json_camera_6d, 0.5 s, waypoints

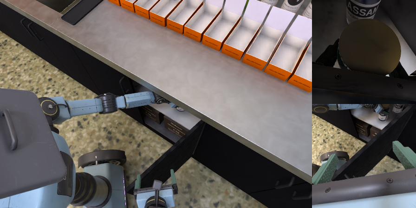R -1 257 734, -1 -37 93, 98 -17 -6, 110. L 179 -28 1310, 78 8 62, 28 84 -46, 82. Camera 1746, -7 -45 -89
{"right": {"position": [-0.001, 0.257, 0.734], "rotation": [-0.177, -0.915, -0.363, 0.984, -0.168, -0.058], "gripper": 0.110}, "left": {"position": [0.179, -0.028, 1.310], "rotation": [0.561, -0.532, -0.634, 0.280, 0.843, -0.460], "gripper": 0.082}}

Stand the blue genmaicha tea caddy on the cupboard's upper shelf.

{"right": {"position": [-0.001, 0.257, 0.734], "rotation": [-0.178, -0.915, -0.363, 0.984, -0.168, -0.058], "gripper": 0.110}, "left": {"position": [0.178, -0.027, 1.310], "rotation": [0.562, -0.532, -0.633, 0.280, 0.842, -0.460], "gripper": 0.110}}
